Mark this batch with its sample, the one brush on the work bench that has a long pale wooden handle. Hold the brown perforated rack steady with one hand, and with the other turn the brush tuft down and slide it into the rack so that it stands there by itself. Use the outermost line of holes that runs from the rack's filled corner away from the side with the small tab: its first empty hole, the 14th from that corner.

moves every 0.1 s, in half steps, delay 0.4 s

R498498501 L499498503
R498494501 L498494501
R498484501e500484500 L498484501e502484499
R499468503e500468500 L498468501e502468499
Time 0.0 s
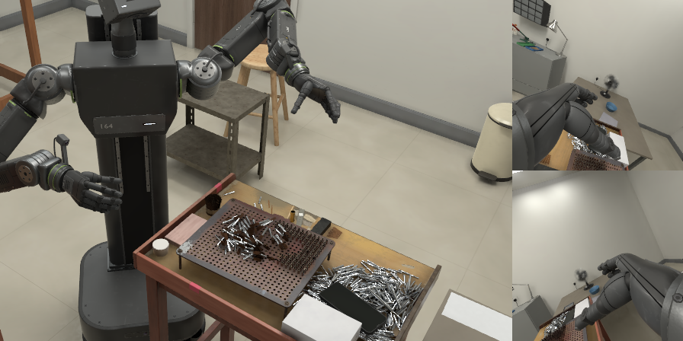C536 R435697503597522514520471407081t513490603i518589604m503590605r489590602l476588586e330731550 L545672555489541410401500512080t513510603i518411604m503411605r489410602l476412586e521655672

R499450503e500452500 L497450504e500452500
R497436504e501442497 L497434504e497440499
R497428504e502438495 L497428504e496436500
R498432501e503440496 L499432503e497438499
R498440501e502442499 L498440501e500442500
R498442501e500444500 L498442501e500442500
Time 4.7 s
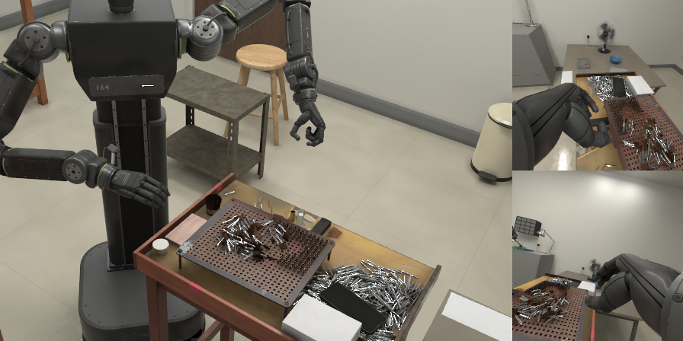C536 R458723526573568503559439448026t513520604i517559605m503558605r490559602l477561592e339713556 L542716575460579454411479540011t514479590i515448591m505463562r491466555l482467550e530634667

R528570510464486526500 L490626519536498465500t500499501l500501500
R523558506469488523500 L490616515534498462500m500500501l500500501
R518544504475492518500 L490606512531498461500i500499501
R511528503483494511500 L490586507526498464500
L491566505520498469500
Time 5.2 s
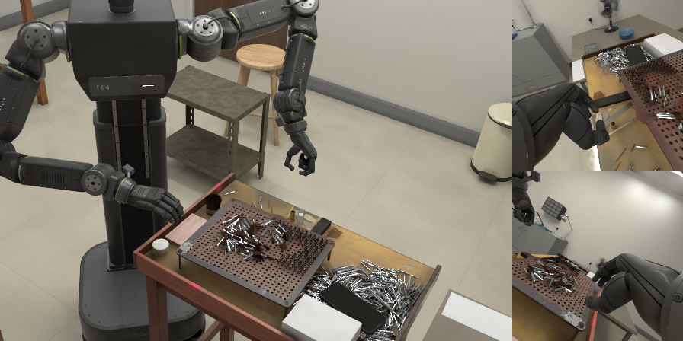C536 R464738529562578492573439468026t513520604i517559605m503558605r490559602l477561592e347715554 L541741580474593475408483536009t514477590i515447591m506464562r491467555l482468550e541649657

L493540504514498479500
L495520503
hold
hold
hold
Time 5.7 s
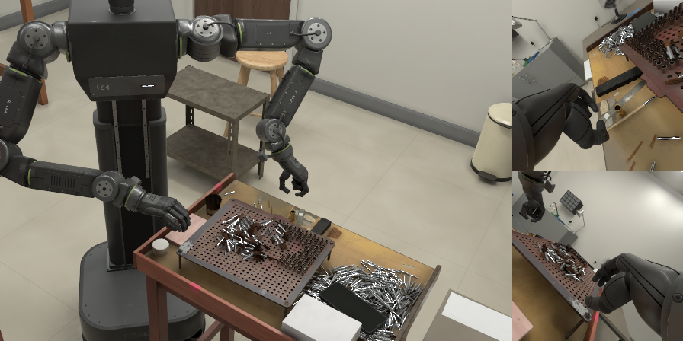C536 R466744529556582485579442478026t513520604i517559605m503558605r490559602l477561592e350715553 L541759582496600492406499533008t514475591i515446592m505464563r491467555l482467550e548662639

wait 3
R496498502 L496496502
hold
hold
R496498502
hold
hold
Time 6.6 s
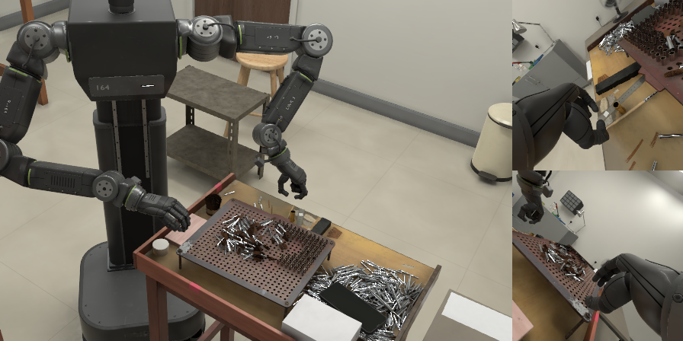C536 R466744529556582485579442479026t513520604i517559605m503558605r490559602l477561592e350715553 L541760582498600493405500533008t514475591i515446592m505464563r491467555l482467550e548663637

L499516494
L498532488
L497548486
R498500501 L498556488
L496556493
L496552497
L497540499
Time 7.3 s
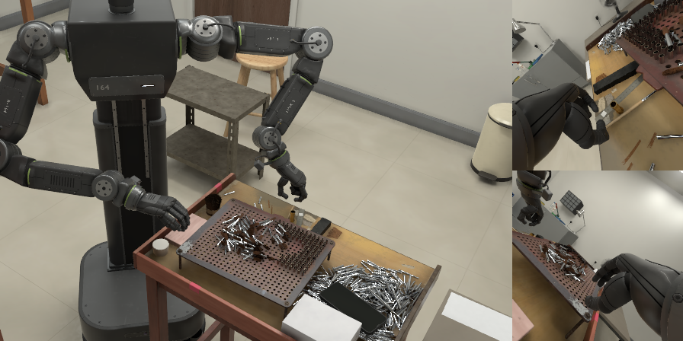C536 R466744529556582485579442479026t513520604i517559605m503558605r490559602l477561592e350715553 L541765580498600493405500533008t514475591i515446592m505464563r491467555l482467550e549665634

L498528501
L498514501
hold
hold
hold
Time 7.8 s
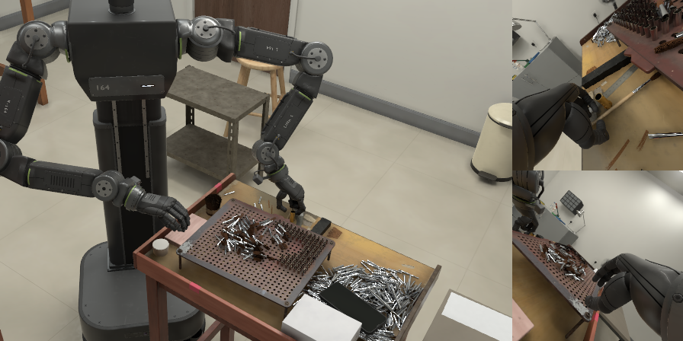C536 R466744529556582485579442479026t513520604i517559605m503558605r490559602l477561592e350715553 L540773579497600493405500533008t514475591i515446592m505464563r491467555l482467550e549671627

L498502501
L498504501t500498500i500503500
Lt500496500i500505500
hold
Li500505500
Lt500498500i500505500
hold
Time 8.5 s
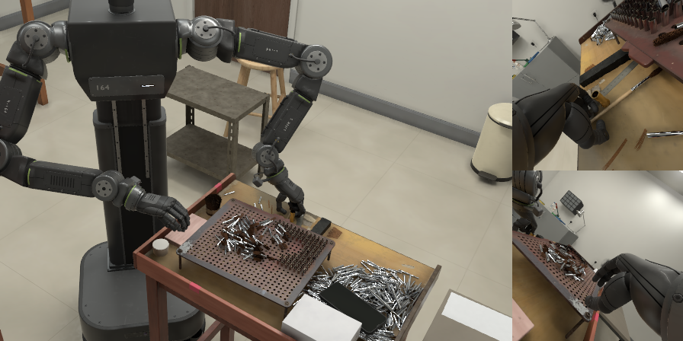C536 R466744529556582485579442479026t513520604i517559605m503558605r490559602l477561592e350715553 L540775580498600493405500533006t514475591i515447592m505464563r491467555l482467550e549672626

Lt500498500i500505500
Lt500497500
Lt500497500i500504500
Lt500501500i500500501
Lt501499499i501502499m500500499l500500499
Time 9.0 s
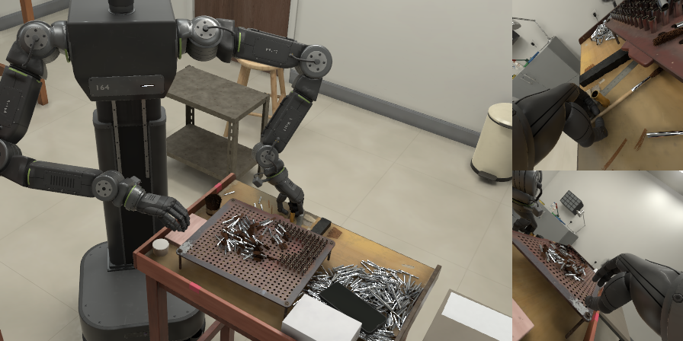C536 R466744529556582485579442479026t513520604i517559605m503558605r490559602l477561592e350715553 L540775580498600493405500533000t514470590i516454591m505464563r491467555l482467550e549672626

Lm500500497r500499498l501500498
L496500502t500497499i500502499r500500498
L496490502m500500497r500500497l501500498
L498482505m500500498r500500498l500500498
L505472522m500500498
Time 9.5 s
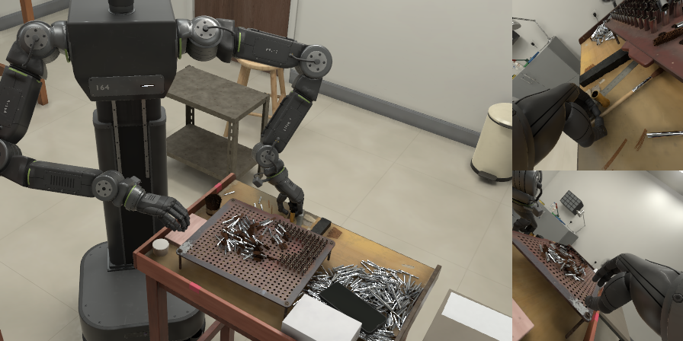C536 R466744529556582485579442479026t513520604i517559605m503558605r490559602l477561592e350715553 L541775580498600493405500533000t515469590i517456591m505464562r491466555l482467550e549672626

L513470543
L520468560
L521464566
L517448554
L511432537
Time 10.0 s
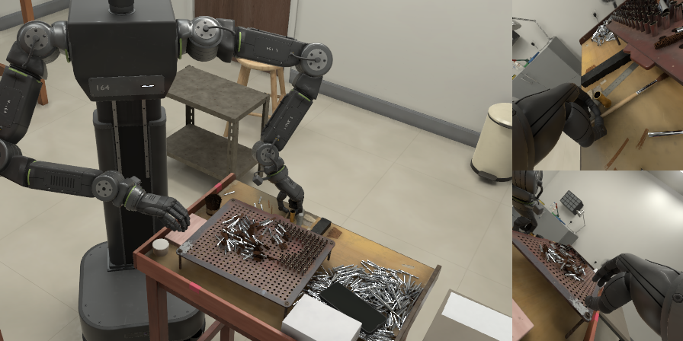C536 R466744529556582485579442479026t513520604i517559605m503558605r490559602l477561592e350715553 L541772581498600494405500533000t514469590i516456592m505464558r492466552l482467547e549669630

L504430520
L501438511
L498460505t501499500i501503499r500499499l500499499
L499478503
hold
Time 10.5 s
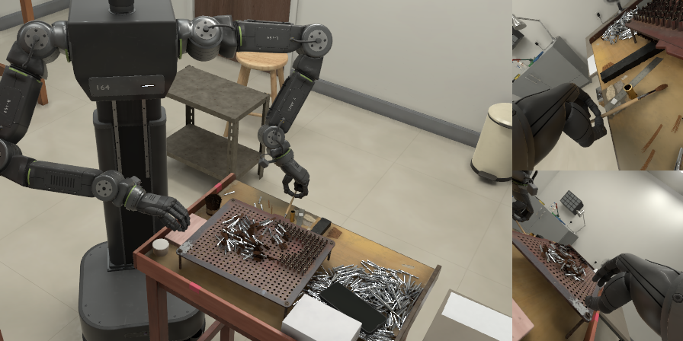C536 R466744529556582485579442479026t513520604i517559605m503558605r490559602l477561592e350715553 L545763591498600493405500533000t514469590i516456592m505464558r492466552l482467547e547659643

Lt500497499i500503498
hold
hold
L497480499e494494519
L498458496500502500500
